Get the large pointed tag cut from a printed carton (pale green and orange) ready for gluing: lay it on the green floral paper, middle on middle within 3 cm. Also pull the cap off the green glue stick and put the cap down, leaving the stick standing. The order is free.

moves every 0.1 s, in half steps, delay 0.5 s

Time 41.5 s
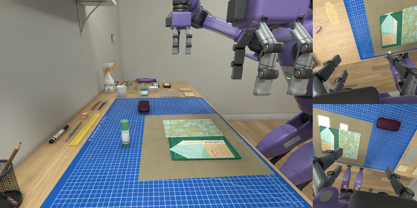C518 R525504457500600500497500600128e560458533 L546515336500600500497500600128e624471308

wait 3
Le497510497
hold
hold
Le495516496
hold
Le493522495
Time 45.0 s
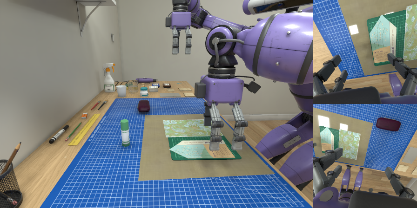C518 R525505457500600500497500600128e560458533 L540556360500600498498502600128e606504310

R475520493500522500485 L454498516505510521484
R467526491500530500500 L441496522507512528500
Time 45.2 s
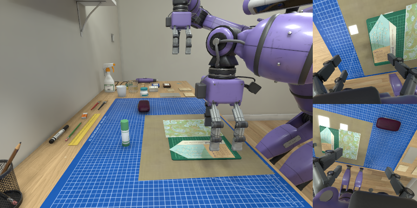C518 R525504457500600500497500600128e560458533 L540556360500600498499502600128e606504310

R465528490500534500477 L434496526508514532476
R463528489500534500500 L434496526510514533500
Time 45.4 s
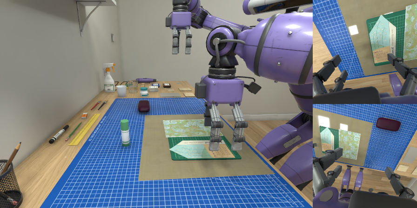C518 R524505457500600500499500600128e560458532 L539556361498600499499501600128e606505310

R463528489500534500470 L434494526510514533490
R463530489499534502500 L431494527510514533500
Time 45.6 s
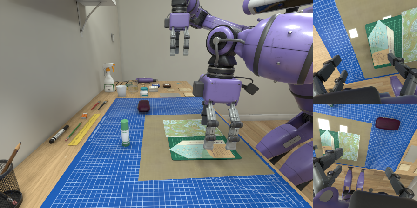C518 R522507456500600500506500600128e559459531 L535556363492600501502499600128e605506310

R463530489499534502490e490506481 L431496527510514533490
R463528489500534500500 L433496527509516535500
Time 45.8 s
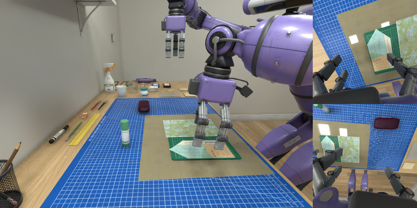C518 R518510455500600500519500598128e557460529 L528556365481598504508497600114e605508311

R464526487500534500491 L434496526509516535491
R464530487499534502500 L436502524510514533500
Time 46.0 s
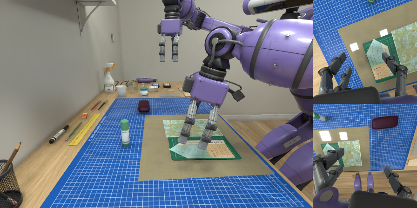C518 R514513454500600500531499595108e555461526 L521555368470595509513495599102e605511311

R463530489499534502491 L438508527510514533491
R465530492500534500500 L441518528509514535500
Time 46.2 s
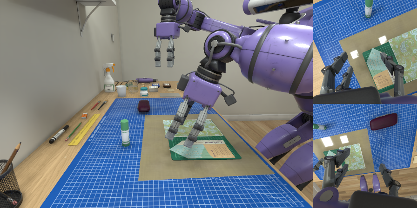C518 R510516453500600500544500590095e554462524 L513555371459590514519494598094e604514312

R463528491500534500491 L446528528509514535491
R464528487499534502500 L451532525508514532500
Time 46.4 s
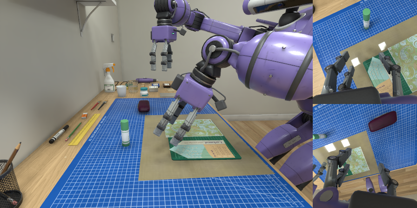C518 R506519452501600501555499583088e552463521 L506554373449584519526494596086e604518313

R464528487499536502491 L456532523507512528496
R463530489499536502500 L466528518507508522500
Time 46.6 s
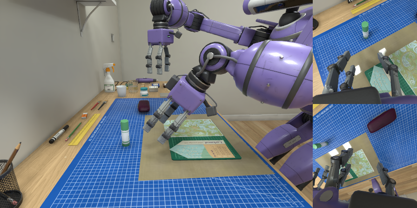C518 R502522450500600500566500576080e551465518 L499554376441577525532494594079e604523315

R463530489500534500492 L476520513505506517500
R465526490500532500500 L487512508502504511500
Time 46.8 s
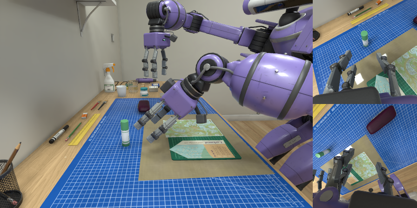C518 R498526450501600500575499566072e549467515 L492557379433568531538496592071e604529317

R467524491499530502495 L494506504
R475520493501524503500
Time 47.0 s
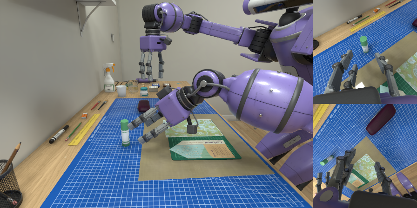C518 R494529448501600500583500556065e548469512 L487560382428559536544498590064e605534319

R482516496501518503500
R489510496499510502500
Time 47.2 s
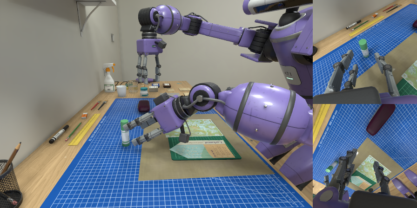C518 R490532447501600500590499544057e547471508 L484563384425553540546499589063e605538321

R494504498500506500500 L500502500
R498500499
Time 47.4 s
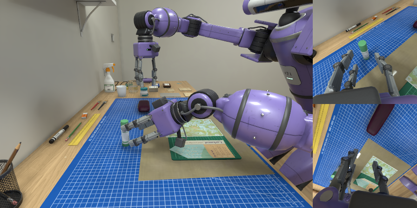C518 R487535446501600500595499532051e546473505 L482564384424550541547500588063e605539321

hold
R500500500
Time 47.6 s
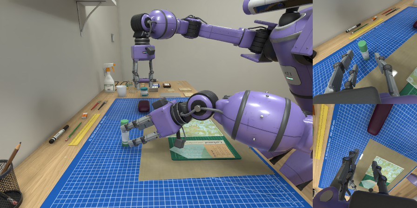C518 R484537445500600500597499524048e545474503 L482564385424550541547500588063e605539322

hold
L500500500500500500497
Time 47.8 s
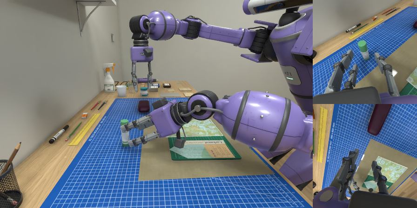C518 R483538445500600500598500521048e545474502 L482564385424550541547500588063e605539322

L494504504
L487510508500500500489
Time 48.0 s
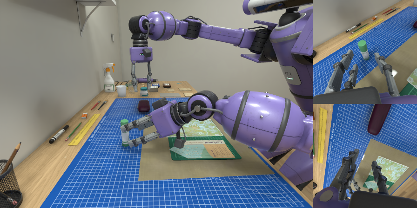C518 R483538445500600500598500520048e545474502 L482564385424550541547500588063e605539322

L474518514
L466522520500500500494
L471520517
L478514514500500500497
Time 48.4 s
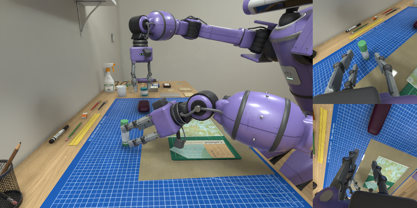C518 R483538445500600500598500520048e545474502 L482564385424550541547500588063e604539322

L484510509
L487506506
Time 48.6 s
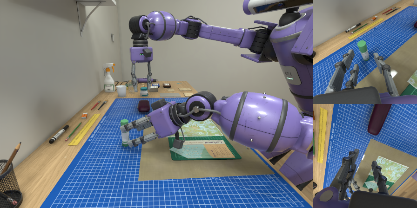C518 R483538445500600500598500520048e545474502 L480565386424550541547500588052e602541324

L493504502
hold
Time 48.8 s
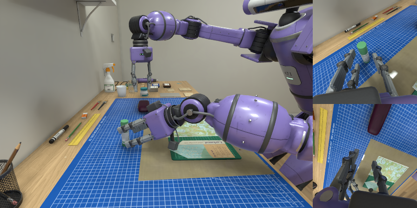C518 R483538445500600500598500520048e545474502 L476568388424550541547500588047e599542327

hold
L502500501500500500477
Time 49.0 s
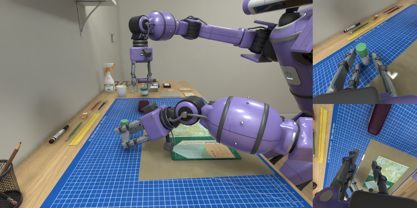C518 R483538445500600500598500520048e545474502 L474569389424550541548500588044e597543328

hold
hold
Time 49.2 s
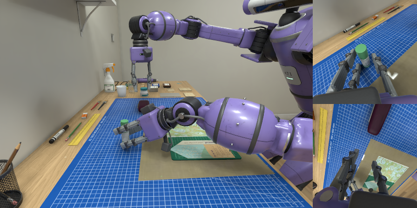C518 R483538445500600500598500520048e545474502 L473570390424550541548500588044e596543329

hold
hold
hold
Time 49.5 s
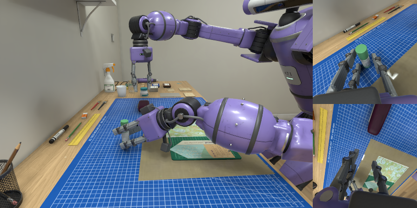C518 R483538445500600500598500520048e545474502 L473570390424550541547500588044e596543329

hold
hold
R501500490500504500500 L500490500
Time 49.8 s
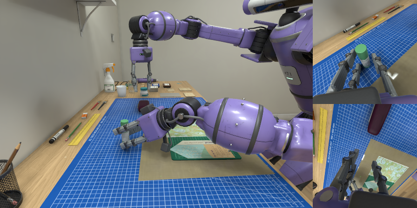C518 R483538445500600500598500520048e545474502 L473570390424550541547500588037e597543329

R505500479500510500500e501492485 L502480501
R511498463500518500500 L516472508
